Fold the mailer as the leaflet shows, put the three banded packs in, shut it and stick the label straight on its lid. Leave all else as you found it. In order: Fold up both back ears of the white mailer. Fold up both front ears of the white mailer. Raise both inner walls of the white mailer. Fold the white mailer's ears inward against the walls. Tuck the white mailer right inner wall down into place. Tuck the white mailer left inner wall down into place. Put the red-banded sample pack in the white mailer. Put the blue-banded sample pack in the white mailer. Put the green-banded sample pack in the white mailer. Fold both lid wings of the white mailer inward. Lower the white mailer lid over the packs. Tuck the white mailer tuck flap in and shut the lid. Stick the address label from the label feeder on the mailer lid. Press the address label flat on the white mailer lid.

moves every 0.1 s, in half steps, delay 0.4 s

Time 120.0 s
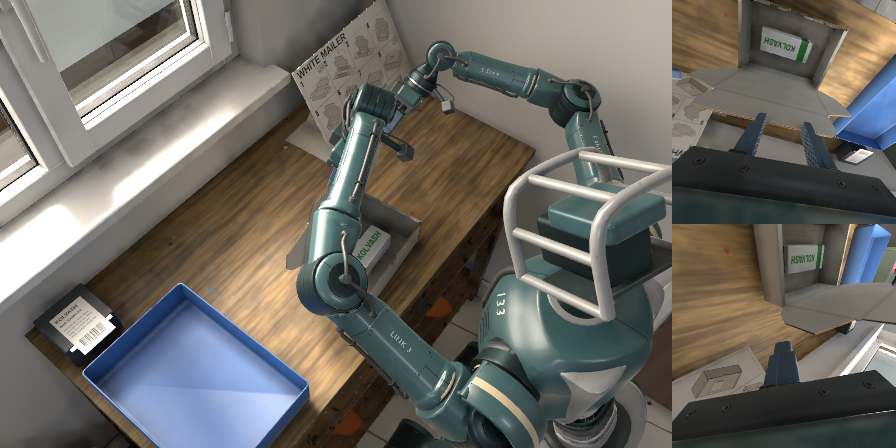C553 R527756495446573458472438427000e627727495 L506728443477596514448501415050e501694365

R498500500 L511562495e486522501
L502560500e486522503
R498500500 L496558504e487524505
R498502500 L496540504e492518503
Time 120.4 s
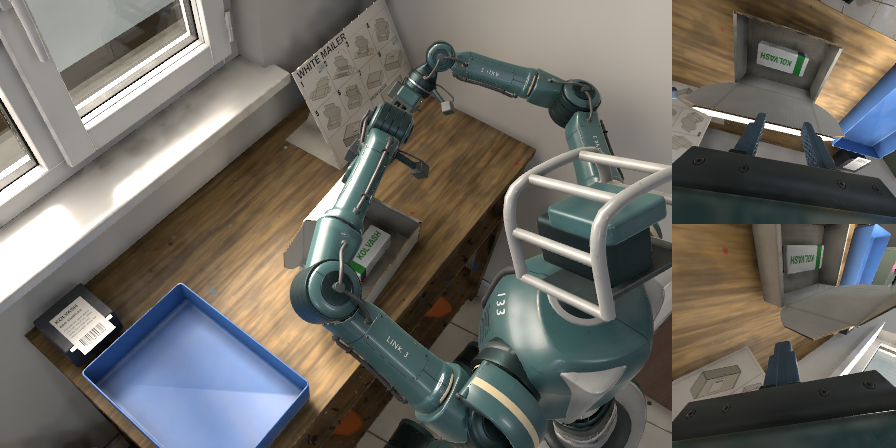C553 R526756495446573458472438427000e627727495 L512736439477596514448500415050e498695362

R498502498 L498512502e500504502
R498500498 L494468503
R498500498 L485432505
L471416493
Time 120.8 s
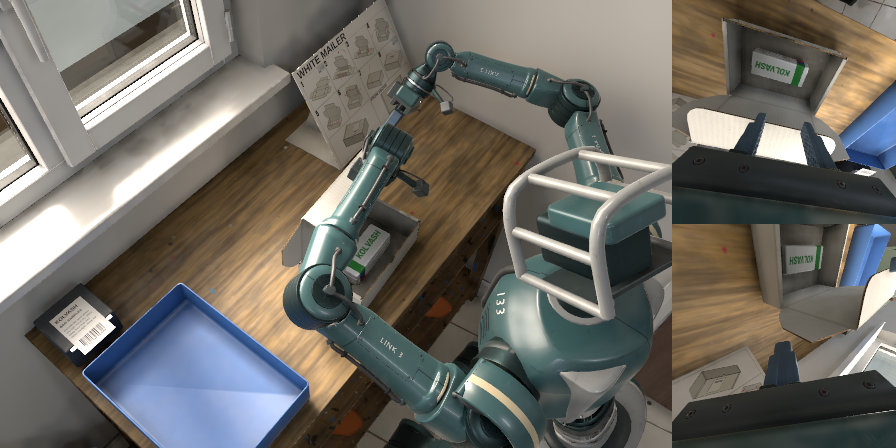C553 R526756495446573458472438427000e627727495 L513747439478597513448500415050e496700362

R498500498 L458420478500500500460
R496500498 L447436463506502497460
R496500498 L444452454513506493460e473496429
L445478446521508490465
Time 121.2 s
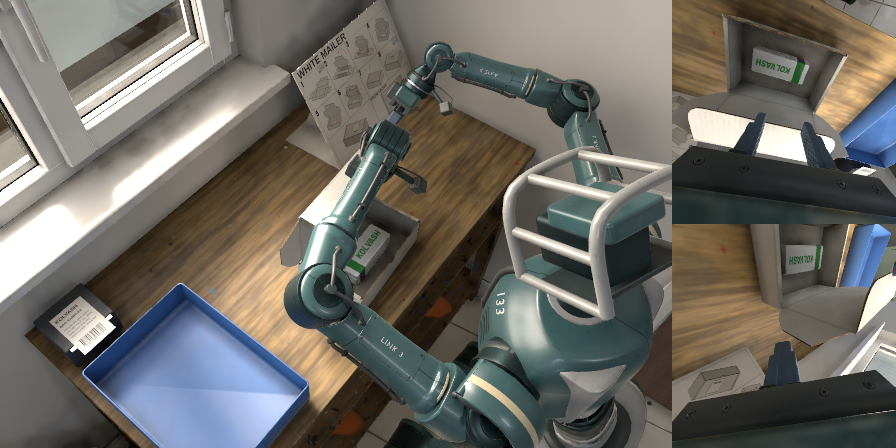C553 R526756495446573458472438427000e627727495 L512742439478597513448500415050e497698362

R498500498 L449496445527510489500
R498500498 L449508443530510485500
R498500498 L451508445532512485500
R498500498 L453514449532512483500
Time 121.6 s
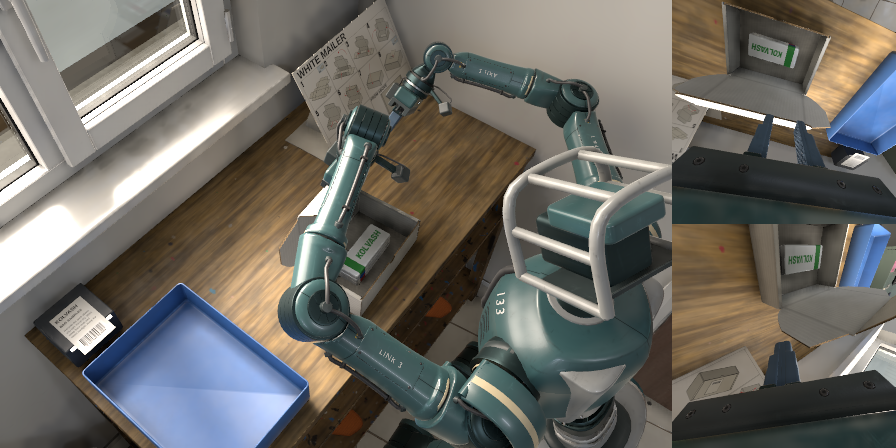C553 R525756494446573458472438427000e626727495 L502729433480596518446505416026e494696353

R498500498 L454524453532512483500
R498500498500498500500 L455542465532510483500
R498500498 L460556476532510485500e500566416
L461574488532512485500
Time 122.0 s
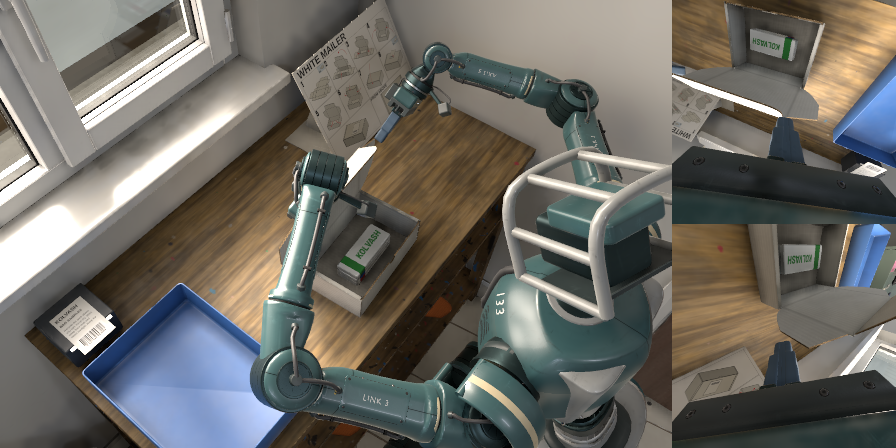C553 R525756494446573458472438427000e626727495 L491729421492592539442527424000e485705330

R498500498 L462582496532512485500
L462588498532512483500
R498500498 L466582499530510485500
R498500500 L478554498519506492500
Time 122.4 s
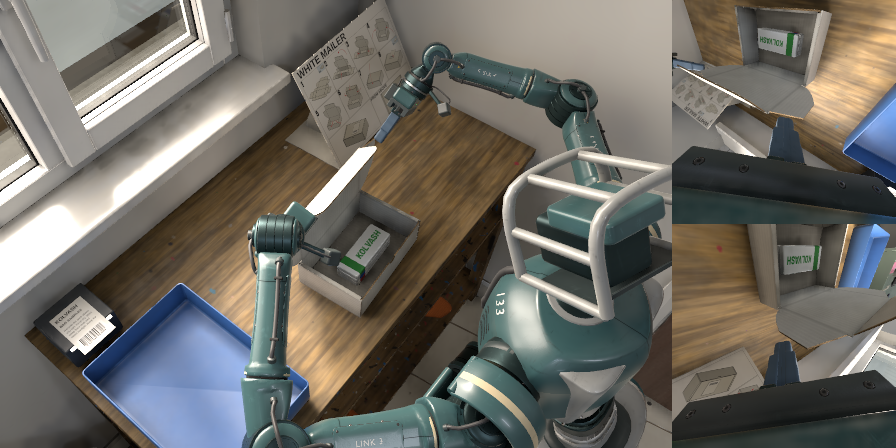C553 R524756493446573458473438427000e626727495 L482736413506580559441551437000e483720311

hold
hold
hold
R497500494500502500500 L503500514500502500500
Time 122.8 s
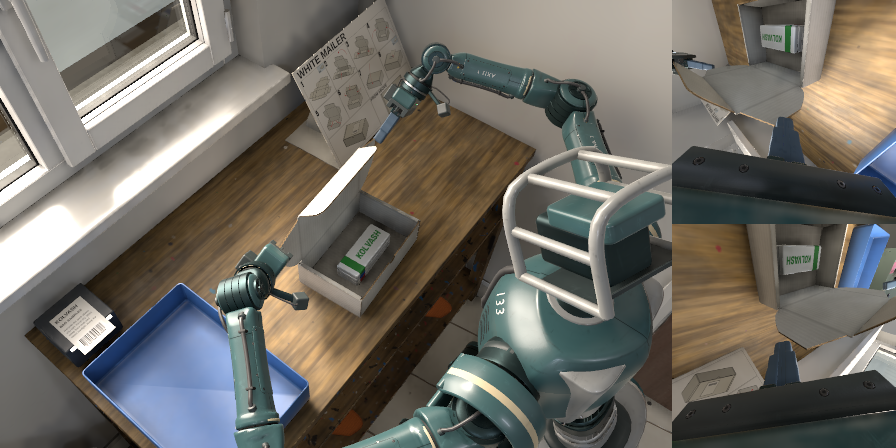C553 R524756493446573458473438427000e626727495 L475754413520563575443570456000e485734301

R493500489 L506500525500504500500
R491500487 L508500525
R491500487 L508500519
R493500489 L507500511
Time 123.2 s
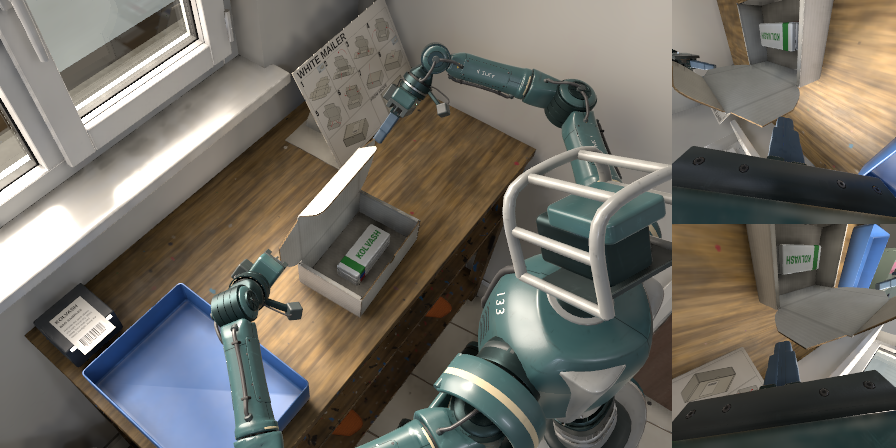C553 R524756493446573458473438427000e625727495 L474756413521561577444572459000e485735300

R495500491500500500500
hold
hold
R504502484 L518502500
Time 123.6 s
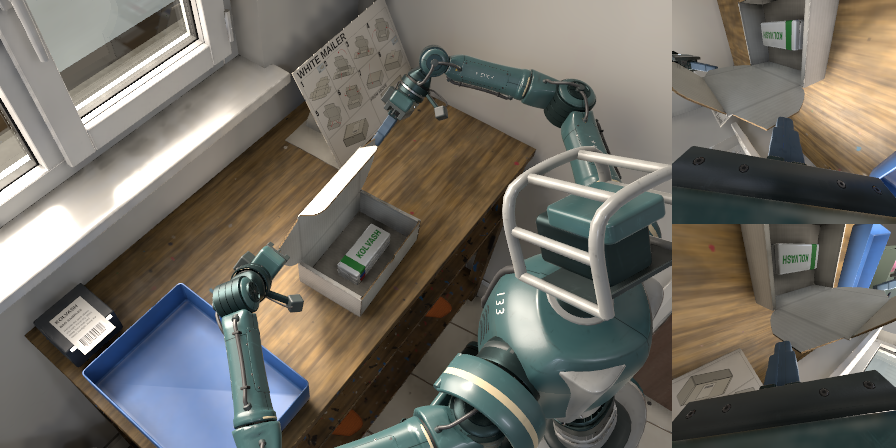C553 R523756491446573459472438427000e625727495 L475756417522561576443571459000e484735303

R514504477 L529504495500502498500
R521506468 L537506494
R520506464 L541506494
R520508456 L551508497e504496484
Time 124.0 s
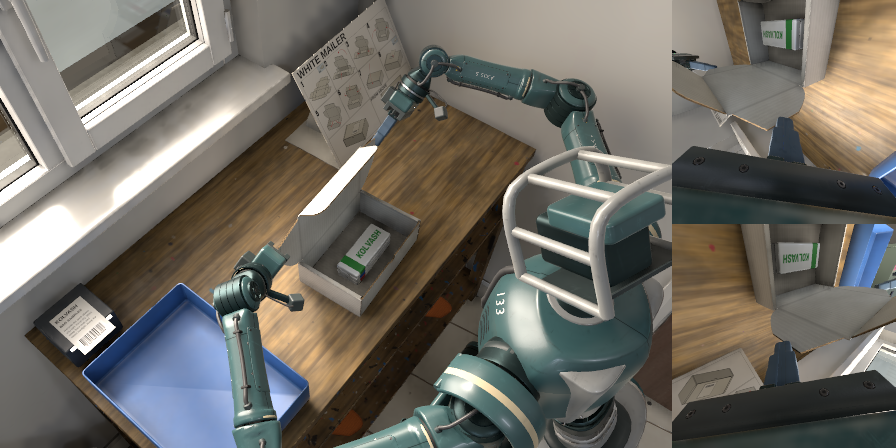C553 R523756491446574460471439427000e625727495 L475756417522561576443571459000e484735304

R519510448 L558508502e505492490
R510510441 L557510514
R496510441 L554510525
R481508444500500500500 L545508537
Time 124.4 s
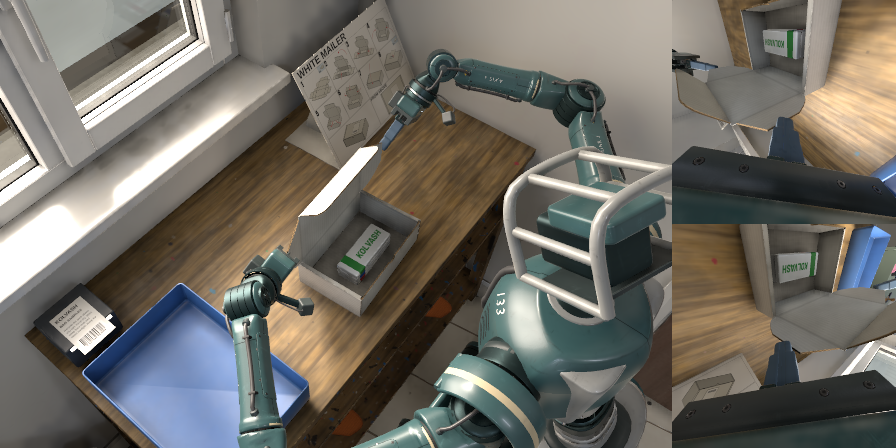C553 R527756487445573460471438427000e630727495 L480756414522561576443572459000e485735300

R477504449 L538504542
R483502468 L523502528
R497502494498500502500 L505500507
R521498532495500506500 L477496466496494502500
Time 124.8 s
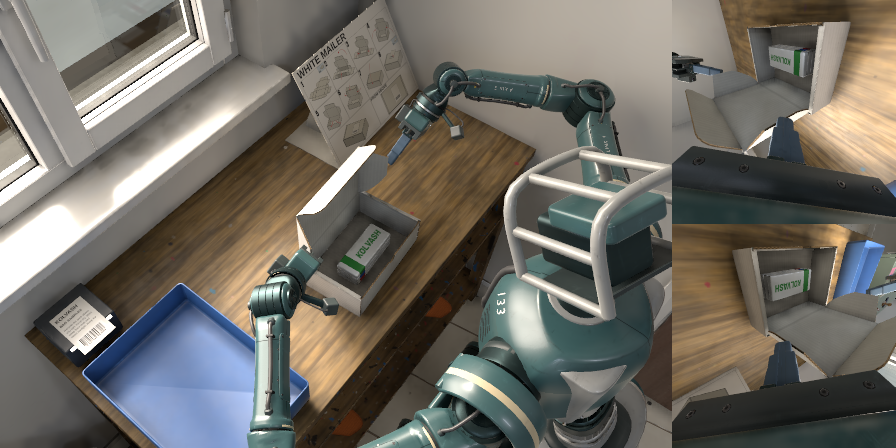C553 R530757476446573459472438427000e634727495 L491757416522561576443572460000e485734300

R542494566493500509506e551510497 L454492433490490501510
R544490579493504507500e547510497 L445490426486486501506
R531490571498508502510e528504497 L445492442482484500507
R505496555503514490500 L450494473478480502500
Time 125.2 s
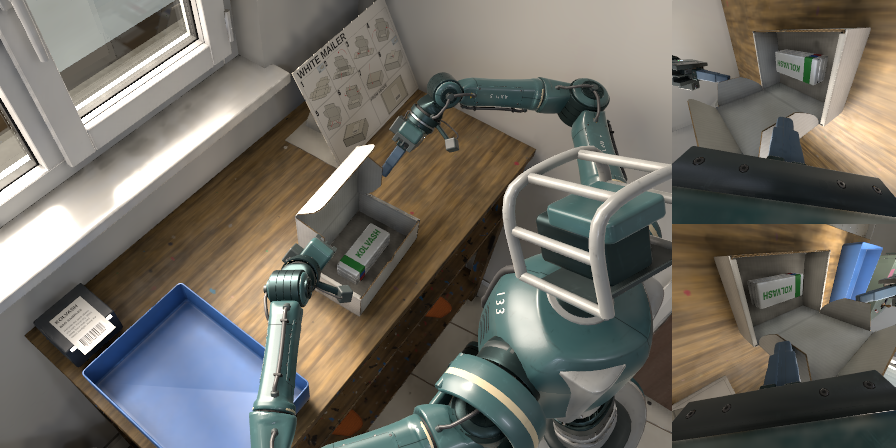C553 R527757470446573459472438427000e632727495 L496757422523561576443572460000e483734305

R482498540510520481509 L456496500474478501512
R463496528513524475500 L460496522472476501500e478468558
R455496524513526473514 L460498534472474501513e477466572
R446498517511526473500 L463498545472474501500e480462584
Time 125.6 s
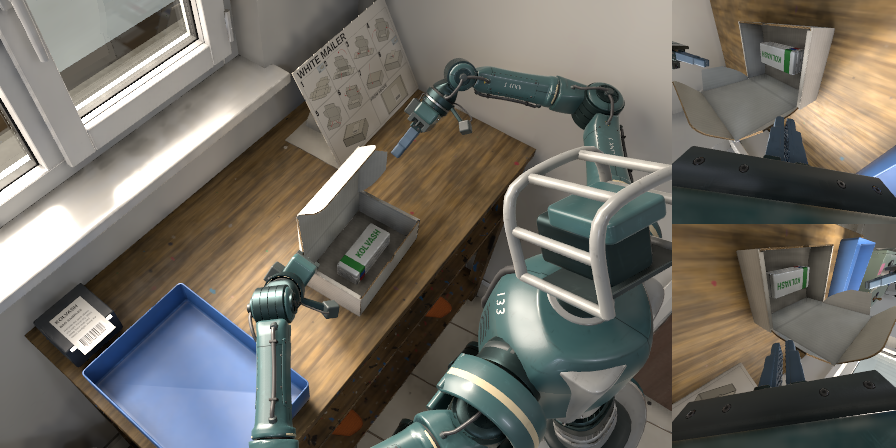C553 R534756484441569458473434430010e640729494 L486756408515568572447567448007e487733296

R443500510511524475517 L469500549472476499517
R450498499510520477500 L481498546476480500500
R463496488508518481516 L496498538480484500517
R472496479508514485500 L507498533482486500500
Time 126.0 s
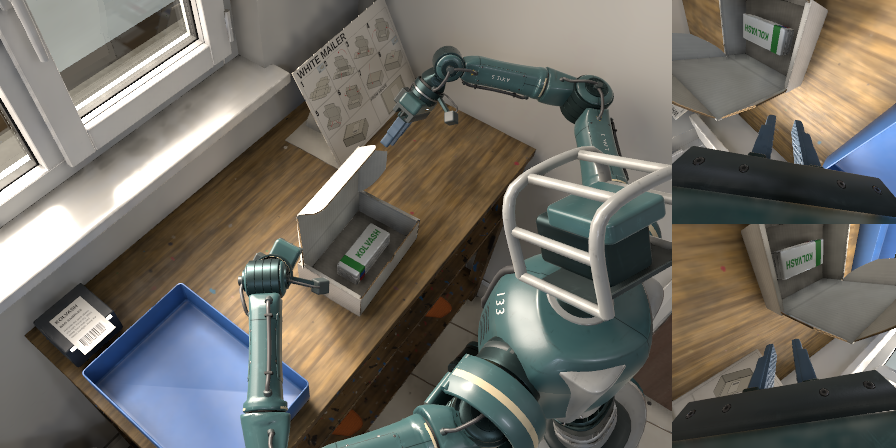C553 R528755491448580472452445431028e631723494 L477755411504581559457555428028e483727306

R476498476506512484517 L513498531484488498516
R478496474506510484500 L517496530484490498500
R483494472504510484517 L520496526484490498517
R487494469502508480500e456472476 L526494525482492494500
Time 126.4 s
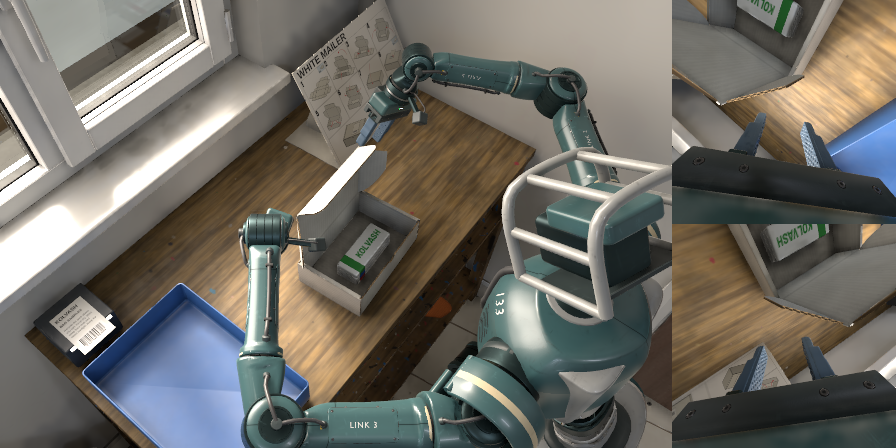C553 R518755491459590485434459437054e615717492 L473755421497590543469540414054e481721323

R491492465500508478516 L530492523481494492517
R496490461500506478500 L534490519479494490500
R498492464498506480500 L533492515481494490500
R498494478499502486500 L521494510489496493500
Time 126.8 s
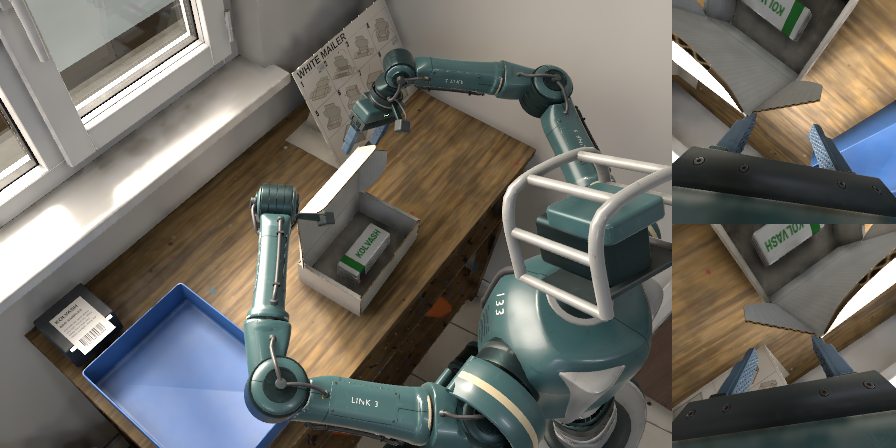C553 R514754485469595491425470441079e606713488 L476754427495595532477530407079e482717335

R499498490 L508498505
R500500498500500500500
hold
hold
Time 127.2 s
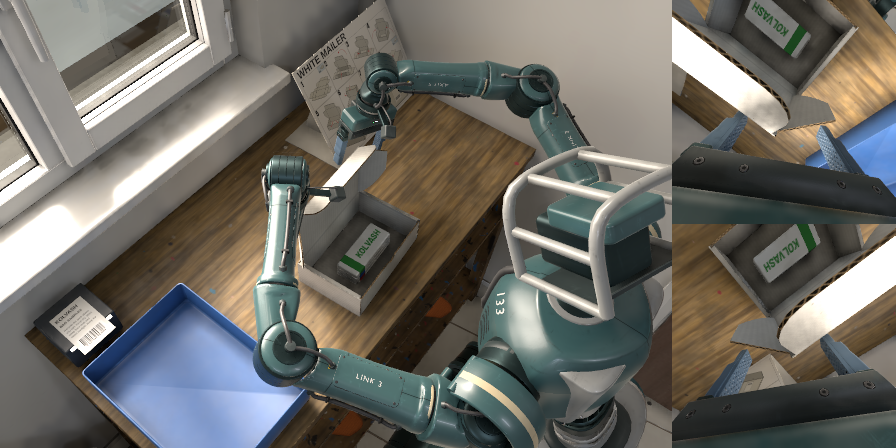C553 R512753479482598493419481444095e597708482 L482753431499598519482519403096e484713347

R507500491496506502491 L510500499504494498491
R514502483493514505483 L522500500506488497483
R514500479491518507500 L526502499509484495500
R512502481491520507490 L524502500509482495488
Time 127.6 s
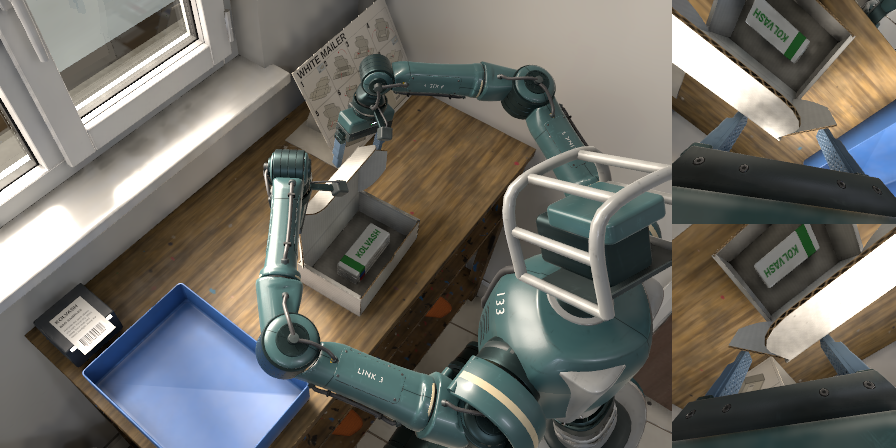C553 R512752477486599493418484445095e595707481 L484752432501599516483516403096e485712349

R508502481491522505500 L520504500509480495500
R508504483491522505495 L518504502509478495495
R506504484494520503500 L516504500507480495500
R505506486494518503496 L516506500507482495496
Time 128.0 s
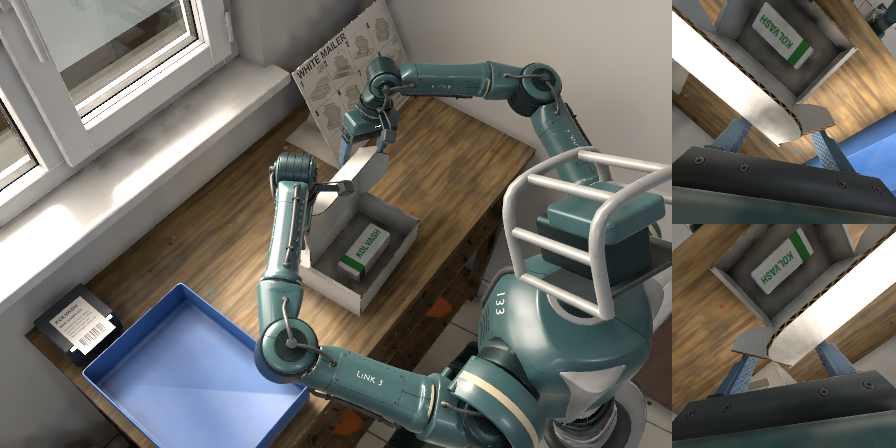C553 R514753474482598490414480452079e600708483 L487752431502598520491520402079e484713347

R507508487496514504500 L516508500506486497500
R509508487496510504500 L516508498504490498500e499496490
R509510489 L515510495e499496488
R513512487498500502500 L517512494
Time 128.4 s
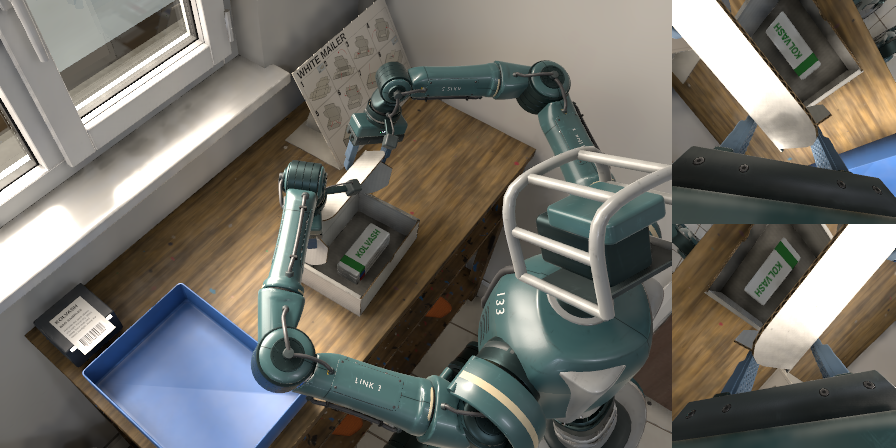C553 R516753471477597488409475467068e604708485 L491753431502597525506525403069e483713344

R520520484499498506500 L521518488506502501500
R528528481499494510500 L530526483510504501500
R530536477497492512500 L532534479514508503500
R530540477497490514497 L532542479514512503495
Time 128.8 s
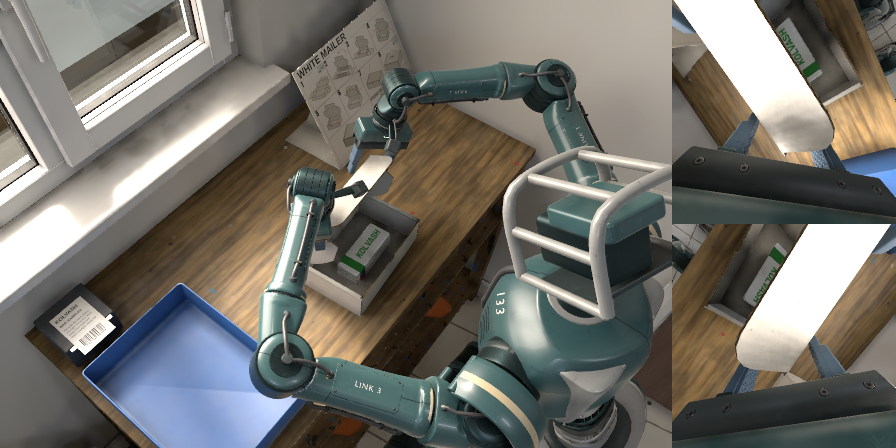C553 R518755468474596488407472475065e607708487 L494754431501596528513527405065e483713341

R528544481499482514506e545522515 L530546481514518503500
R526546484501474510500e533524511 L526548482508526505500
R519542488506470503490 L517544488499530506500
R515538491509472493504 L513538491487530507505
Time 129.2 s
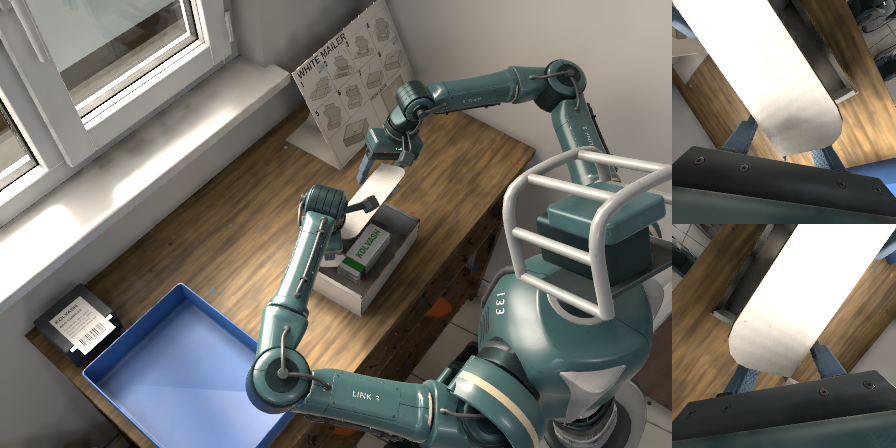C553 R523760464469594486410466472065e614711490 L500759427501594534510534406065e482716336

R515530495512480479500 L507528491478520504500
R516524498515488469515 L507522487468512503509
R516518500516494465500 L508520485462506500500e509480555
R514516499515496467500 L506520484462504500500
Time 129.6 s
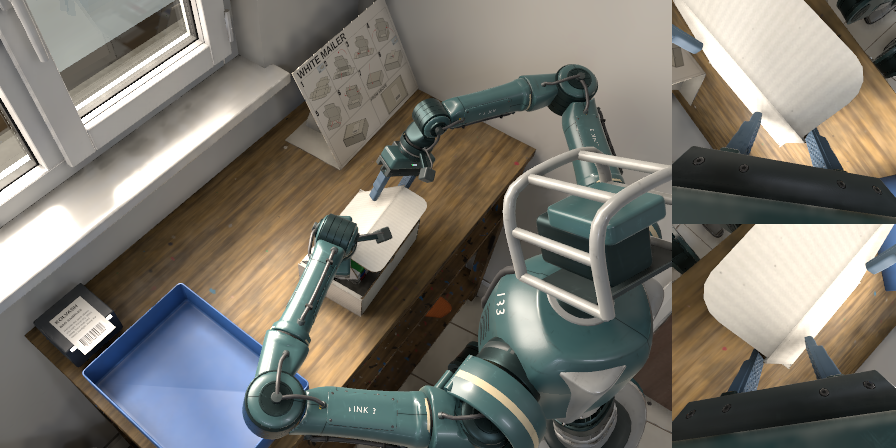C553 R529768461464592481419460458053e621716492 L505768423504592539494540408061e480722330

R510510501510498479500 L503512488476502502500
R502498502505500490505 L498500498490500501507
R489468513503500494500 L483468508494500501500
R472440523503500494500 L468438519494500501500
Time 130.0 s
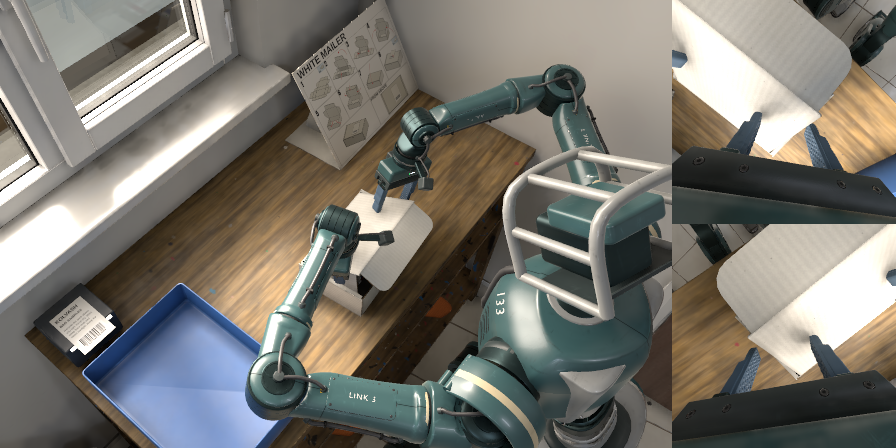C553 R532773460480597486419476446070e613714491 L507772421505597523483524404061e481720338

R457430532 L453430527
R450434535502502500485 L449438531
R451432529502508504500e468472475 L457456526498500500500
R458430520501518510500 L470474519498502500520
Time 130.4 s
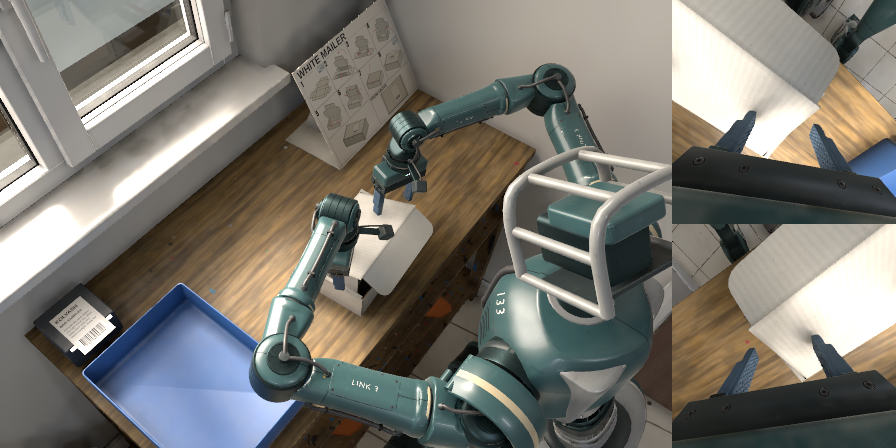C553 R532772461494600492417491444075e608712488 L506772420505600508482509402075e482718344

R467424511500526516500 L476496520498510500500
R471424505502530520500 L475512526496518498500
R478432498502532520500 L471524533492528497500e512512543
R485446488502532520500 L464528539490534497500e519512556
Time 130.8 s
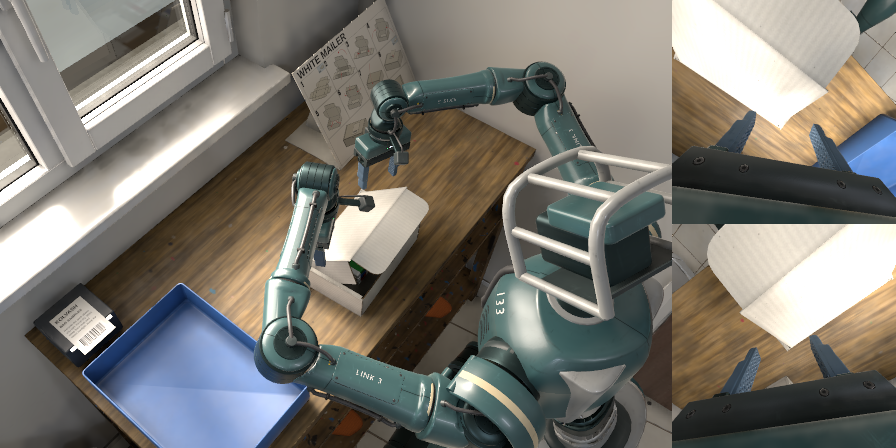C553 R524760467495600493417492445069e601707484 L498760425505600506482507402075e485714349

R492464479500532520500 L462530542490536495500
R501480472500532522500 L466534543492534495500
R505492466502532522500 L481546550494526497500
R510498463502534520500 L497556554496516500500
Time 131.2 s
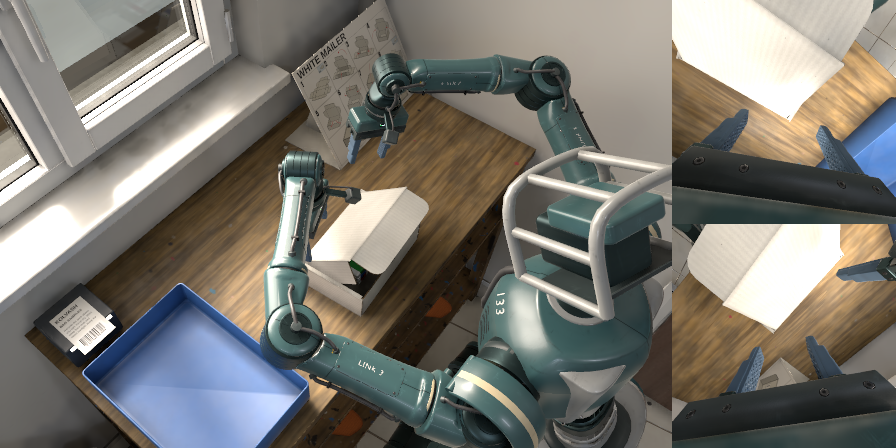C553 R516743469481598497409481464060e601701481 L491761431507600502470504405095e486715355

R510500463500534520500e527476493 L507554549
R510498463500532520500 L509542535500502500500
R510498461500532520500 L506522519
R510498461500534520500
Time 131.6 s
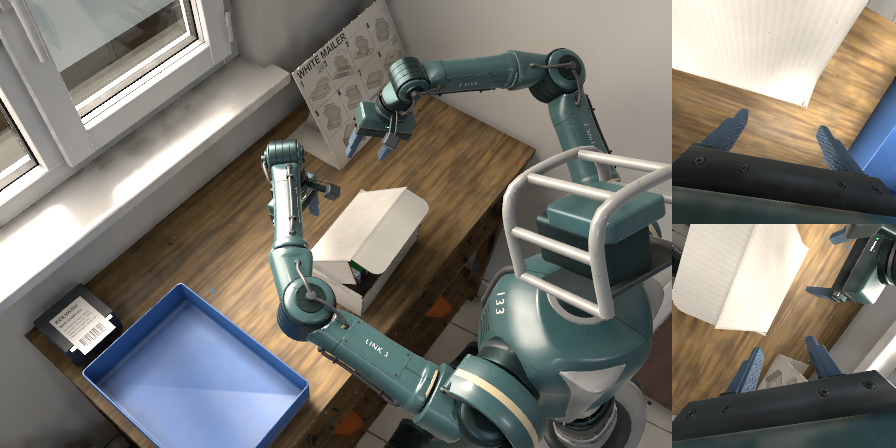C553 R516737463466594503407467486060e607697481 L485768440510599494449500414095e492720370

R510498463500534520500
R510498463502532520500
R512498463502532520500
R512498463500534522500
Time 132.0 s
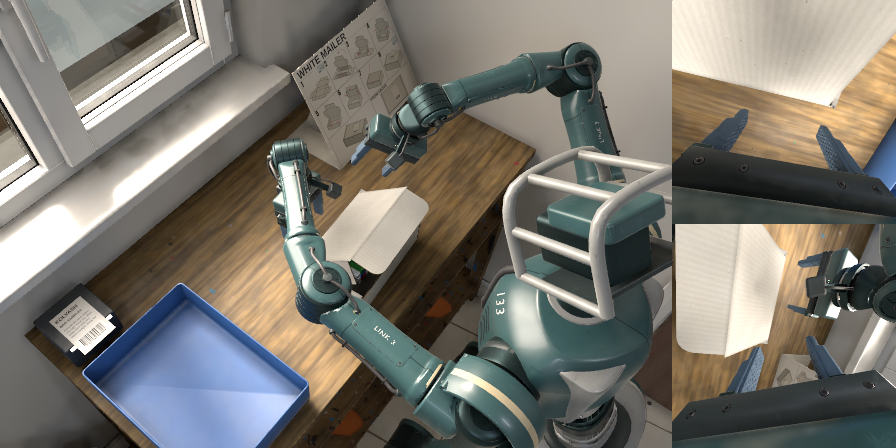C553 R518737456455588513411454507060e612692479 L486777448511599492446499416095e498725379

R512498463500534522500e492464463
R511498467500530520500e488464461
R508498479499520512500
R503498492
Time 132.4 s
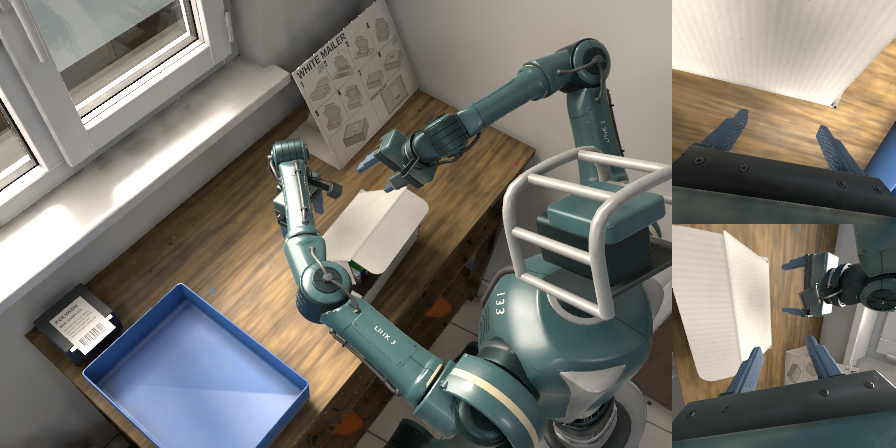C553 R521737448448581526423442526060e613686475 L486777448510599493446499416095e497725379

hold
hold
R518532486 L517510510
R535564473 L534520519
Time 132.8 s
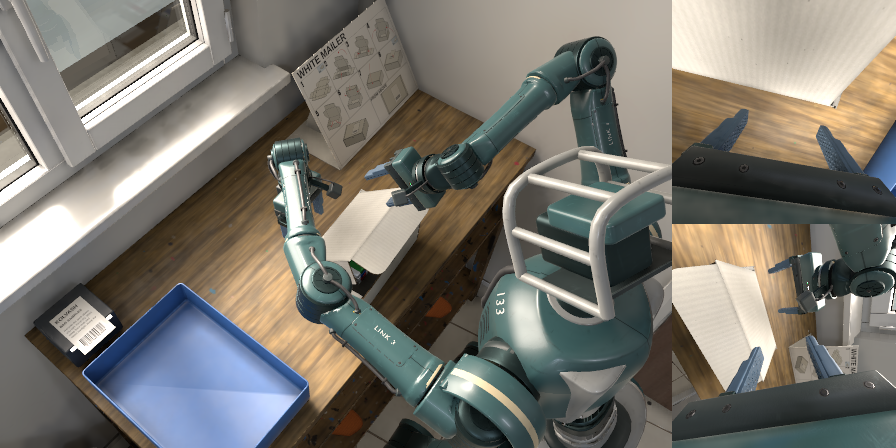C553 R523737441444574537438433541060e611679468 L486777448510599493446499416095e497725379

R541578472502498500500 L544528524500500500500
R534572477 L536530518
R519562486e476508498 L525534509
R504554496e474510497 L514536501
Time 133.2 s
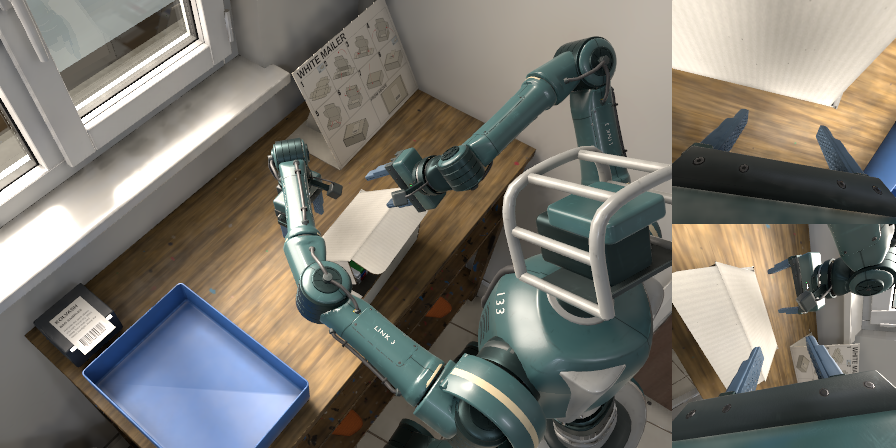C553 R524739440444574537439433542060e611680468 L487778449510599493446499416095e498725379

R494550503 L506526497
R487546507 L504516498e497502494
R481542512498500498500 Le500492498
R476538518496500496500
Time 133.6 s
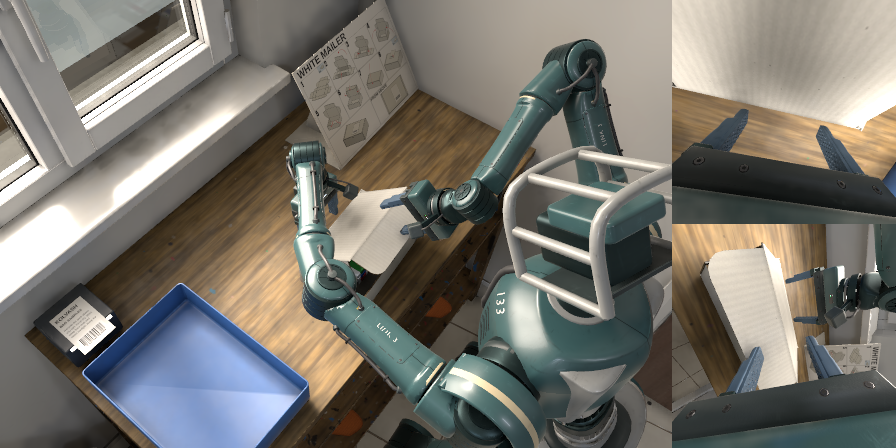C553 R531753436444574537438432541060e606681468 L495784452510599493446499416095e500729382

R474532520491500487500
R474528520486500477500
R481524514481500470500
R489522509479500470500
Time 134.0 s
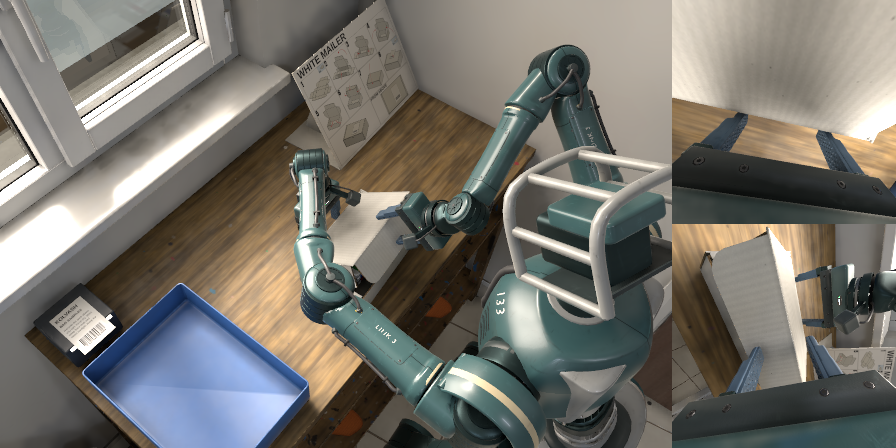C553 R529763437444575537438433541060e600685469 L496788452510599493446500416095e499730381

R496522504477500468500
R500522500479500470500
R502522498482500474500
R506524497488500483500
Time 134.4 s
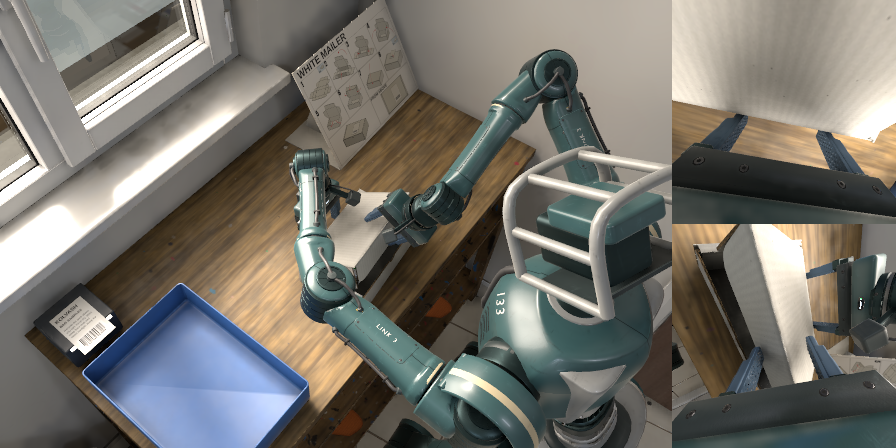C553 R525769440456585529429447546060e598690472 L496788452510599493446500416095e499729381

R509524495491500489500 L500496498
R511522495495500491528 L498486498
R513520493497500494500 L490456495
R517518490e498500498 L479428490500500500460
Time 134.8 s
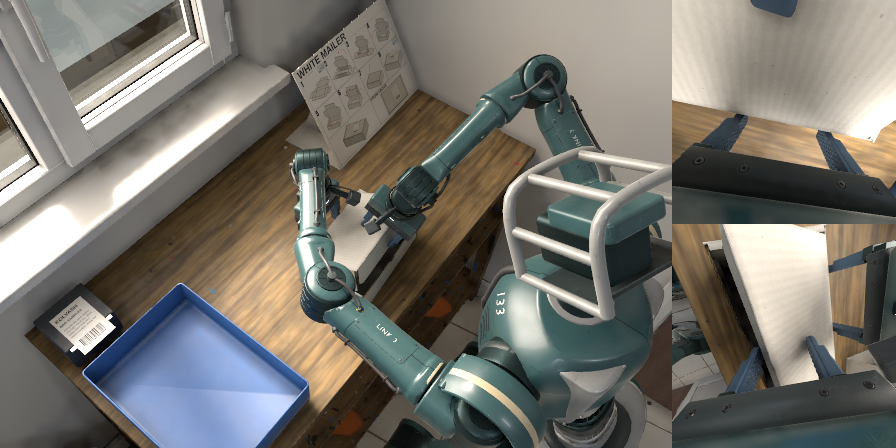C553 R525773440475595516420470552061e595695475 L496788452510599493446500416095e499729381

R517516490498500496500e498498498 L466422479500506504460
R515518489498500496500e496502500 L453434467497514508461
R511528493e492510501 L440458452495522514500
R509536493e490512501 L432478441494528518500
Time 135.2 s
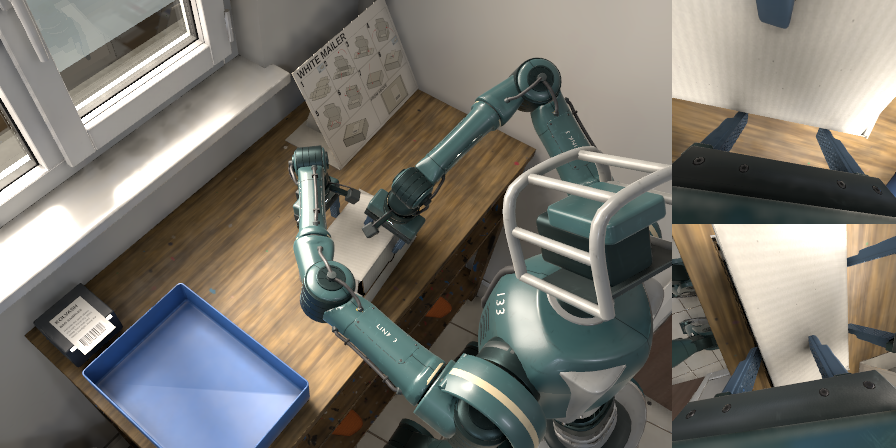C553 R527777439480597513419477553071e594698475 L495784452510599493446500416095e499727381

R507536495 L426490434494532520500
R504530496498500498500 L424492436494534520500
R504518498 L428492437494534520500
R504502498 L430490437494532520500
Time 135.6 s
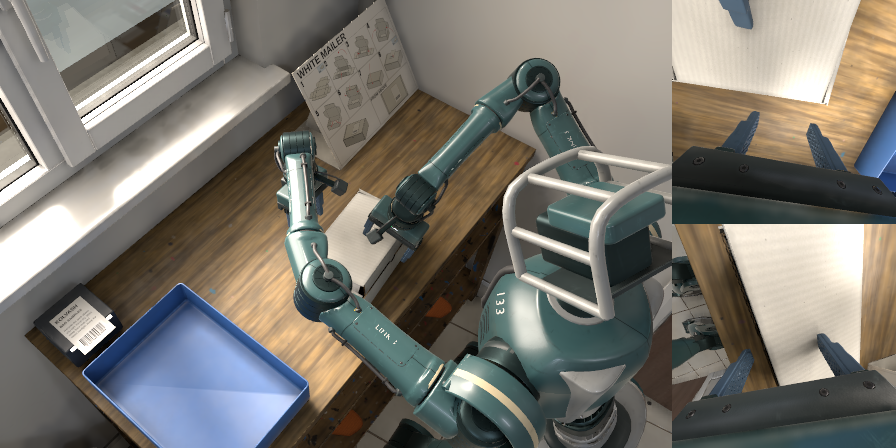C553 R529780437481597512418478553089e594698475 L486770445504600491439495421062e496720376

R504468502497500494500 L428492439494530520500e478482440
R505430509495500489489 L428492441494530520500
R509424531493500491500 L430490439492532519500
R515450556493500491479 L430490439492532519500
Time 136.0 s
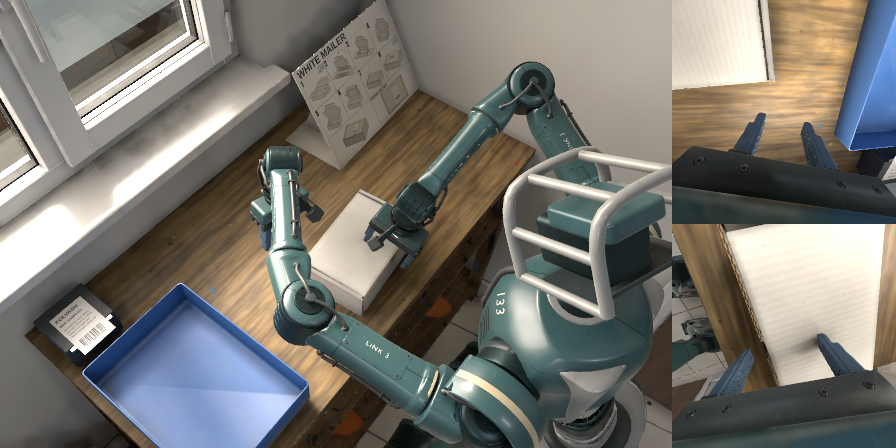C553 R530785437481597512419478554089e592700475 L472769434489599488425484436050e489717364

R520472578493500489500 L428490441494532520500
R521482589493500489483 L430490441494532520500
R523488593493500489500 L430492441494532520500e491498433
R523488595495500489483 L430490441494532520500e495496431
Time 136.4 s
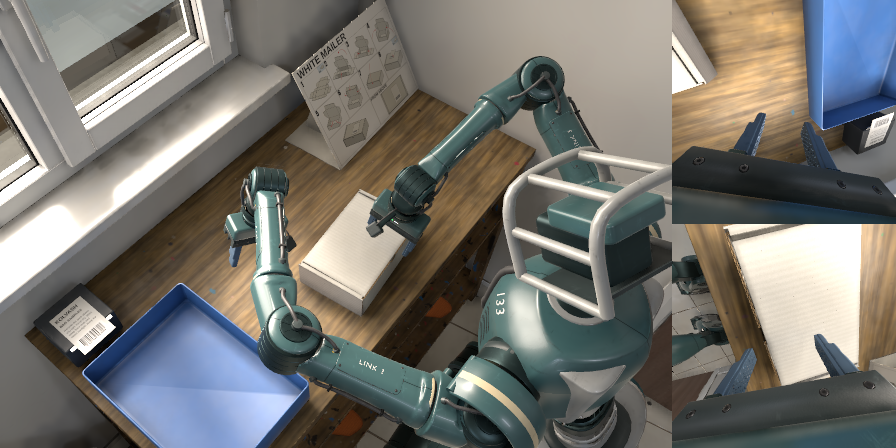C553 R531774439486598510418483554078e597697477 L456767419471595489415469458050e485715351

R521488593495500489500 L432490441494532520500
R521488589495500491491e527510513 L430490441494532520500
R517490568495500493500 L429490443494532520500
R510492543498500496500 L431488443494532518500
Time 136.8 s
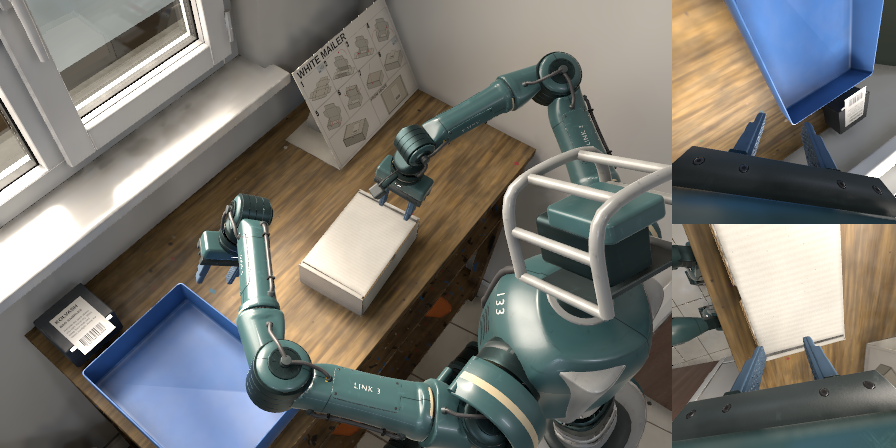C553 R534770457493600504417491555052e607701484 L441765406456590494413456480050e482714336

R504498519 L432490441494532518500
L432490441494532520500
R500500500 L431490443494532520500
L433490445494532520500e513512447
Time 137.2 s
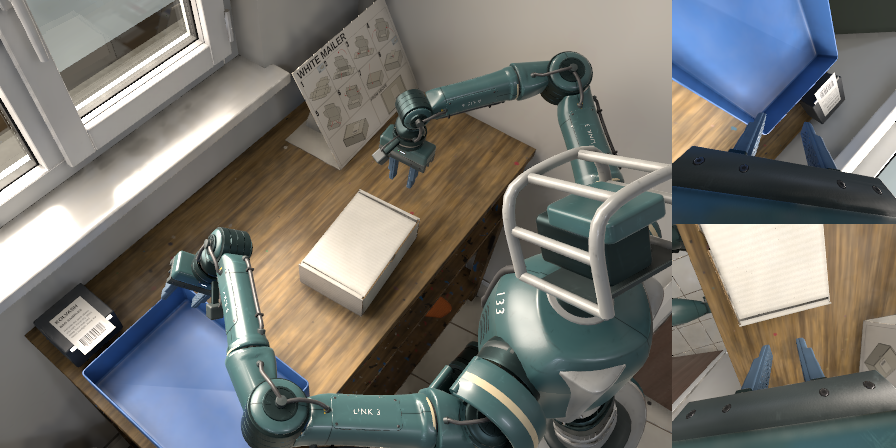C553 R538767475499600500416499555034e614703487 L426762394443582502418443502050e482716322

L433492445494530520500
L435496451496528518500
L439512470497522514500
L442530492497516510500
